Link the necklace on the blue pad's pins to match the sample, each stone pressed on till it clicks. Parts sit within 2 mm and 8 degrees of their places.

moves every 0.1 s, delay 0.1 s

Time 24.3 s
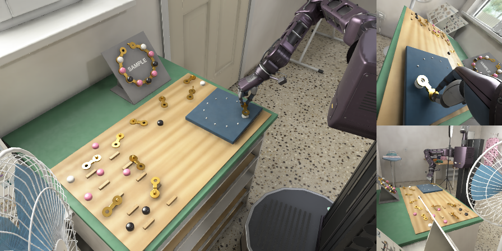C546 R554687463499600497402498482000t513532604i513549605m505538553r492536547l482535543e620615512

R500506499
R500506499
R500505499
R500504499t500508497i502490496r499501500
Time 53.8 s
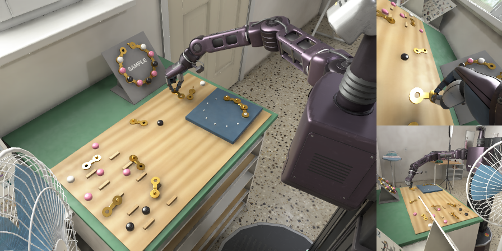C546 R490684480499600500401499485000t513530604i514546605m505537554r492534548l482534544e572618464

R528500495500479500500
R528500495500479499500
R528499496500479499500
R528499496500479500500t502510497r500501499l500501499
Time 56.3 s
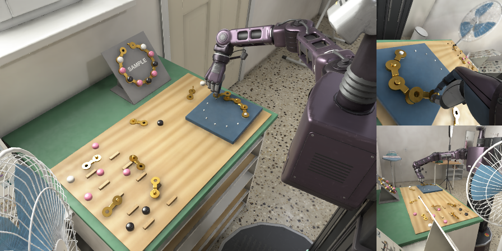C546 R529686476501600500455500411000t514530604i515546605m505538553r491536547l482535543e589621466

R500506499
R500506499
R500506499
R500506499
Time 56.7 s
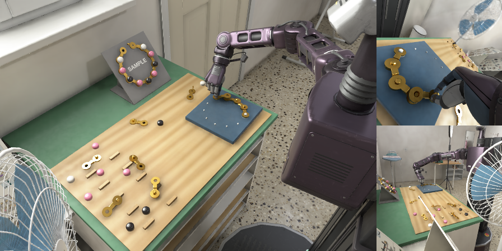C546 R529689476501600500453500412000t514530604i515546605m505538553r491536547l482535543e589623465

R500506499
R500504499
R500502498
Ri500491497
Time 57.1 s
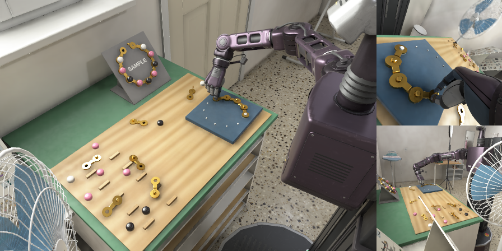C546 R529691476501600500453500412000t514529604i515546605m505538553r491536547l482535543e588623465

hold
hold
R500501499t502508498i501494498
R500499499t501503499i501498499
R500495499t500499500i500501500
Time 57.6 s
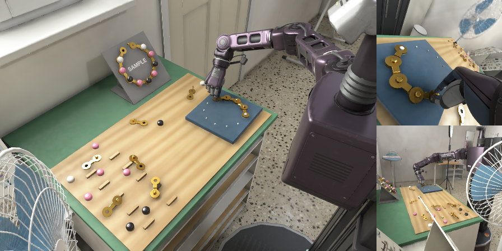C546 R529691476501600500453500412000t514529604i514546605m505538553r491536547l482535543e589623465

R499490499t500497500i500503500
R497484497500501501500t500495500i499504500
R494483493500504501500t499494500i499508500m500500503r500498502l500499501
R486488485499508502500t499498500i499506500m500499505r500499505l501498505e506493501
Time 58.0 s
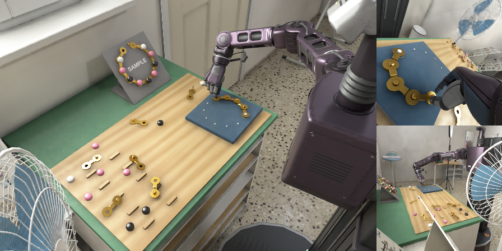C546 R528687475500600500452500412006t514525605i513550605m505538553r491536547l482535543e590622466

R478495477499511503500m500499503r500499504l500499503e502497501
R471499470498515503500m500499505l500499502e501499500
R467500466497518504500m500500504r500500502l500499503e499500500
R464500464497519504500m500500504
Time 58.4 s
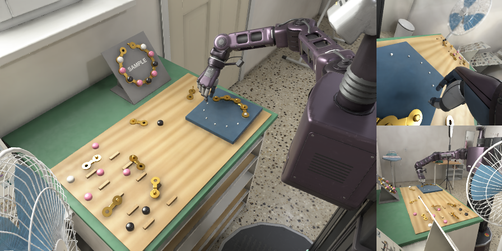C546 R517685464496600498436496423010t513524605i513555605m505536560r492534551l482533547e591620466

R463499463497520505500r500500502l501500503
R463499462497520505500r500500502
R463499462496520505500m500500501
R463499462496519504500r500500502e478495499
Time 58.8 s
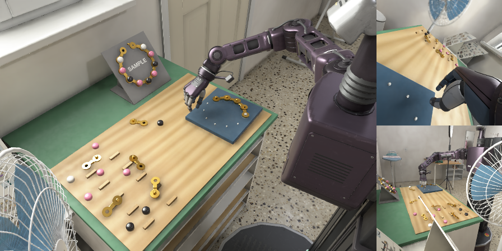C546 R503685450490599496418489443010t513524605i513555605m506537562r492534554l482533550e586621466

R463500463496519504500e470490498
R465500464496519504500e468488497
R467500465495517504500e474504495
R467499464495517503500e480525492
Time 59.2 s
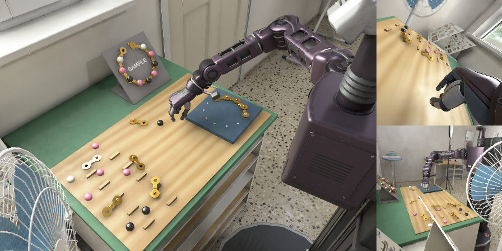C546 R489685437484598493408482465009t513524605i513555605m506537562r492534555l482533550e575618464

R465500464494518503500
R463499465494520504500
R462499464494520504500
R463500464494521503500
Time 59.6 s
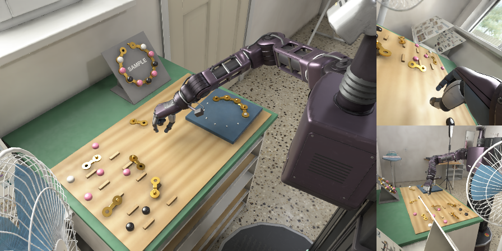C546 R474685422478597489403477490009t513524605i513555605m506537562r492534555l482533550e565633458

R464501464494520503500
R466503466494519503500
R469505469494516502500
R477508476496513502500e477518473
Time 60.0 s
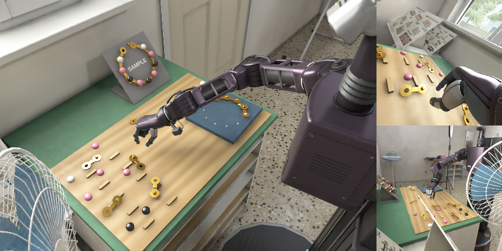C546 R462685410473595487404474513009t513524605i513555605m506537562r492534555l482533550e556643449

R485511484497509501500e485513480
R493511492
R497510497
R499506499
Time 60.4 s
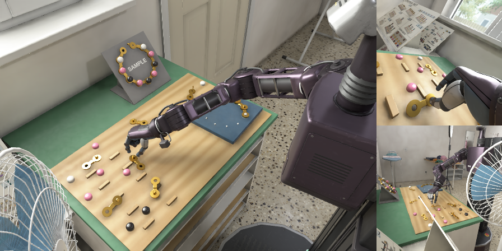C546 R457689405470594486406474524009t513524605i513555605m506537562r492534555l482533550e549649441

R500505499
hold
hold
hold
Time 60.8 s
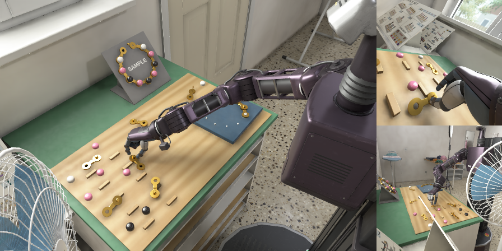C546 R457691405470595487406474524009t513524605i513555605m506537562r492534555l482533550e549650440

R501501500500501500500
R502504500
R502506500501501500500
R501506500t499505500i500495500
R500504499
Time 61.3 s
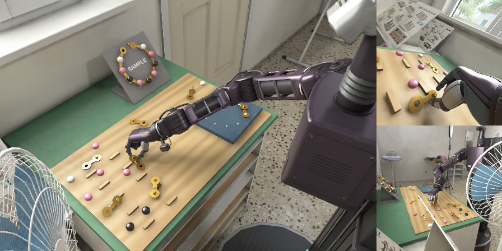C546 R457693405470595488407474525008t513525605i513554605m506537562r492534555l482533550e550651440

R500502499t500505500i501494500
R500501499t500505500i501494500
Rt500505500i501494500
Rt500505500i501494500
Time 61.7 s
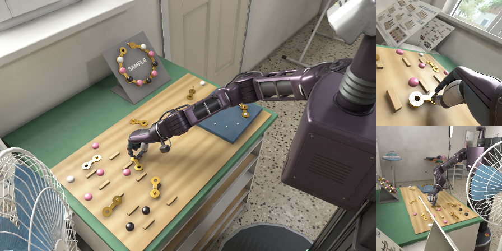C546 R457693405470595488407474525000t513530605i514548606m506537562r492534555l482533550e550651439

Rt500504498i500496498
Rt501508497i501491496m500500498r500500498l500500499
Rt500504499i500496499m500500499r500500499
Rt500499501i500502501m500500501r500500501l500500501
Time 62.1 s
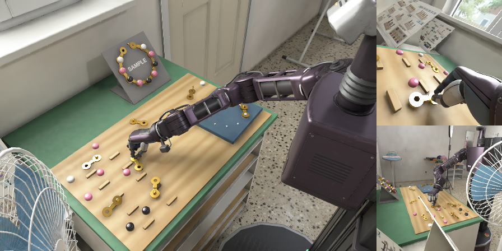C546 R457693405470595487407474525000t513532604i514542605m506537561r492534554l482533549e550651439

Rt500496501i500508502m500500501r500500501l500500501
Rt500494500i499509501
Rt500490500i499514500
Rt500495499i498513498
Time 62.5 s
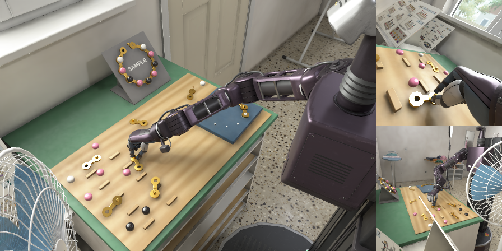C546 R457694405470595488407474525006t513526605i513551607m506537562r492534555l482533550e550651439

Ri499507498
Ri500501499
R500496499i500497500
R500491499
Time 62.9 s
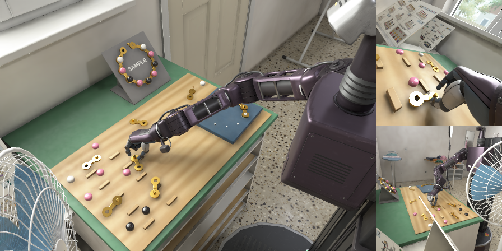C546 R457693405470595488407474525010t513524604i513556605m506537562r492534555l482533550e550651439

R500485499
R500480498
R500482499
R500489499
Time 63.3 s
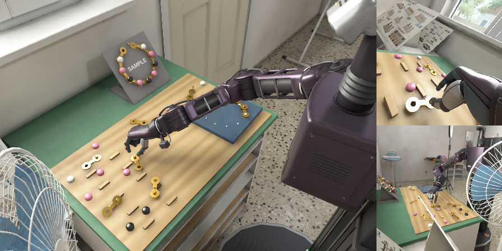C546 R457687405470595488407474525010t513523604i513555605m506537562r492534555l482533550e549649441

hold
hold
hold
R500499498500502497500
R499499498501505493500
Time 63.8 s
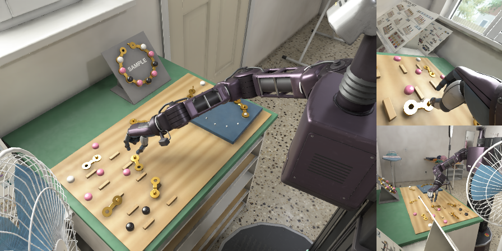C546 R457686405471595488407475526010t513523604i513555605m506537562r492534555l482533550e549648441

R498499498503508489500
R498501499504510486500
R499502498504511485500
R499504498505511485500e476488484
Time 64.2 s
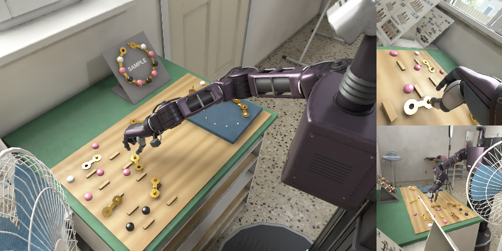C546 R457687405486599494408489537010t513523604i513555605m506537562r492534555l482533550e542645437

R499506497504509487500e479488486
R499507498504506490500e483490488
R500507498e490493493
R500505499501501498500e496495498
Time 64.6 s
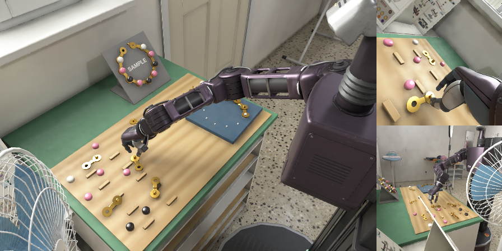C546 R457689405500600500411500545010t513523604i513555605m506537562r492534555l482533550e535641432

R500504499500501500500e499498500
R500503499
hold
hold
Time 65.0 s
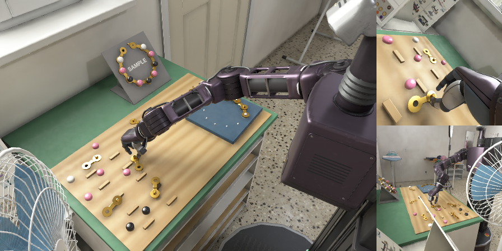C546 R457691405500600500411500545010t513523604i513555605m506537562r492534555l482533550e535641432

hold
R500503501
R500506502
R500508502501500500500
R500508500t500504500i500496500
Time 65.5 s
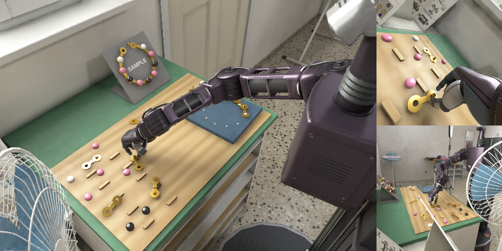C546 R456692406500600500411500545010t513523604i513555605m506537562r492534555l482533550e535641432

R500506499
Rt500504500i501496500
Rt500504500i501495500
hold
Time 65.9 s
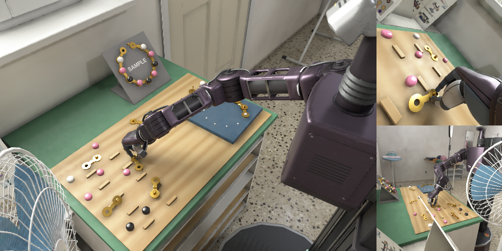C546 R456695406500600500411500545004t513528604i513551605m506537562r492534555l482533550e535642431

Rt500504500i500495500
R500500499t500501499i500498499
Rt501506498i501494497m500500499r500500499l500500499
R501497499t501511496i502490495m500500497r500500497l500500498
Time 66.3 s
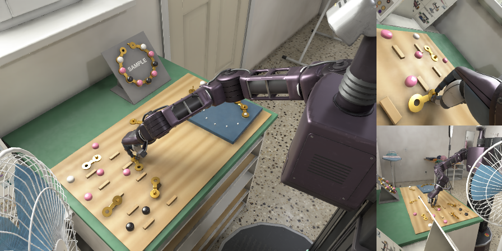C546 R456695406500600500411500545001t513528604i513548605m506537562r492534555l482533550e535642431

R501490499i502490496l501500498
R501481500500499500500m500500497r500500498l501500498e498486507
R503474502500497500500i501491497m500500497r500500498l501500498e498477513
R508475506500494500500r500500498e504478519
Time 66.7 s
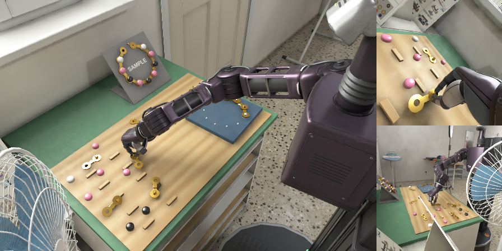C546 R457689406500600500410500544000t513530604i514547605m506537558r492534552l483533547e535638434

R513483511500490500500t501509497i501491497m500500497r500500498l500500498e513486523
R518492517500486500500e522492527
R522497521500483499500m500500498r500500498l500500498e529496529
R525499524500481499500m500500498r500500498e533499529
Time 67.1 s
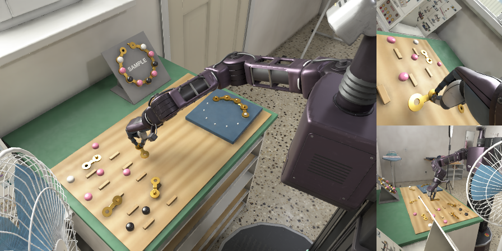C546 R463684413500600501404500528000t513530604i513547605m506537555r492534550l482533545e542634444

R526500524500480500500e535497528
R526500525500479500500
R525500525500479500500m500501499r500501499l500501499
R525499524499480500500
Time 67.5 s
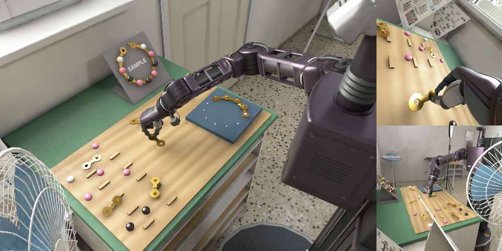C546 R472684421500600501400500504000t513530604i513547605m506537554r492534549l482533544e552633452

R525499524499480500500
R526499524500480500500
R525500525500480500500r499501499l500501499
R525500525500480499500
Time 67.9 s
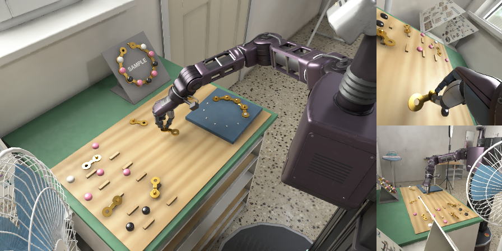C546 R481684431499600500403499477000t513530604i513547605m506538553r492535548l482534543e564629459

R525500524500480499500
R526499524500479500500
R526499524500479500500
R525500524500479500500
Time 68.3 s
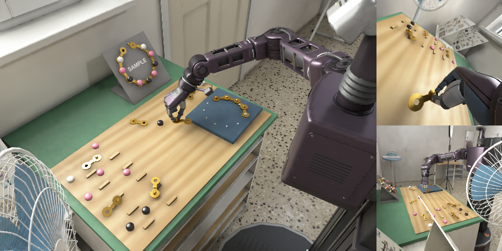C546 R493684442499600500414499449000t513530604i513547605m506538553r491535547l482535543e576626463

R525500524500479500500
R525500524500479500500
R525499524501480500500
R525500524501480499500e506498501
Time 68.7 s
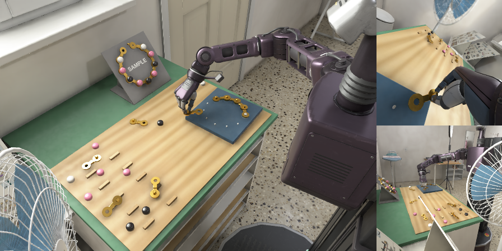C546 R501684451499600499429499430000t513530604i513547605m506538553r491535547l482535543e580627464

R525499524500479499500e503494501
R525499525500479500500e500495501
R525500524500479500500e497495501
R524500523500481500500e495495501
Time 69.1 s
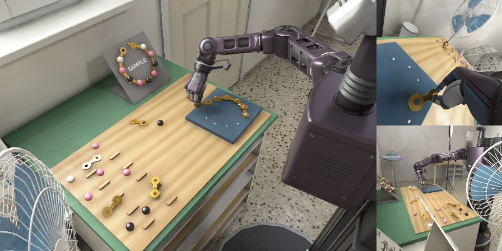C546 R511684461499600499451499413000t513530604i513547605m506538553r491535547l482535543e581626464

R521500520501483499500e493494501
R517501516501486499500e494494500
R512502511501490499500e494495500
R507502506500494500500e495496500
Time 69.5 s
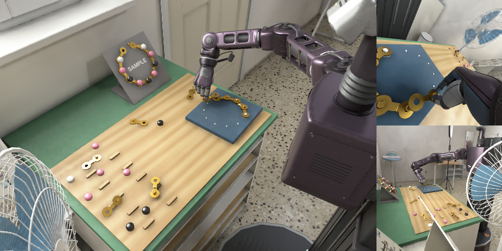C546 R519685469500600499472499404000t513530604i513547605m506538553r491535547l482535543e579623464

Re497497500
R500501499
hold
R500500499
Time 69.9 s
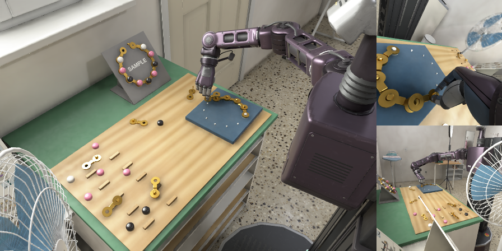C546 R520686470500600499474499403000t513530604i513547605m506538553r491535547l482535543e578622464

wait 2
R500500499501500499500e498496500
R501502498501499499500e498495500
R501503498501498500500e496496501
R500504498e497498500
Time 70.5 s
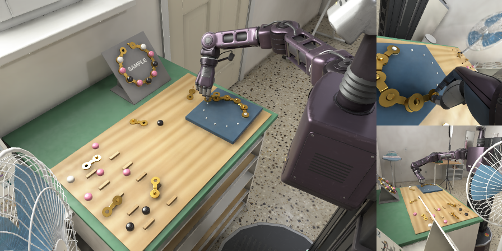C546 R520686470501600500475500403000t513530604i513547605m506538553r491535547l482535543e578621464

R500505499
R500505499
R501505499
R500505498
